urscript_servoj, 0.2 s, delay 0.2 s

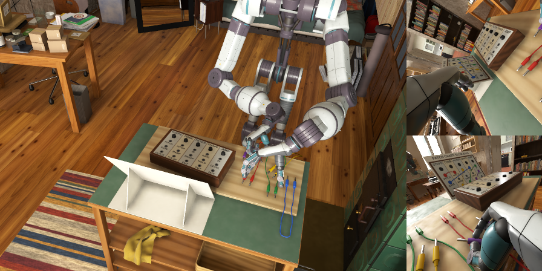R joints 32 13 -59 100 -28 -86 133, 632 73 815, 58 35 -73, 51 -86 0, 1, tips 24 39 133, 28 67 135, 9 54 82. L joints 66 20 -32 60 69 -68 -86, 931 153 1005, 50 1 -86, -2 100 0, 119, tips 21 14 152, 30 -130 154, 6 -130 154. Torso joints 551. Base. Camera 1919 257 2044, -71 -26 -66, -38 92 4
servoj([0.5529, 0.2335, -1.0381, 1.7460, -0.4831, -1.4988, 2.3213]) # right
rq_move(253) # right
set_thumb([0.024, 0.039, 0.133]) # right
set_index([0.028, 0.067, 0.135]) # right
set_middle([0.009, 0.054, 0.082]) # right
servoj([1.1513, 0.3558, -0.5624, 1.0450, 1.1964, -1.1843, -1.5033]) # left
rq_move(0) # left
set_thumb([0.021, 0.014, 0.152]) # left
set_index([0.030, -0.130, 0.154]) # left
set_middle([0.006, -0.130, 0.154]) # left
set_torso([0.551])
set_base([0.000, 0.000, 0.0000])

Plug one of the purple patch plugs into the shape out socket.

servoj([0.5578, 0.2338, -1.0280, 1.7687, -0.4755, -1.5161, 2.3006]) # right
rq_move(255) # right
set_thumb([0.026, 0.055, 0.126]) # right
set_index([0.031, 0.052, 0.126]) # right
set_middle([0.009, 0.055, 0.080]) # right
set_base([0.000, 0.000, -0.0001])
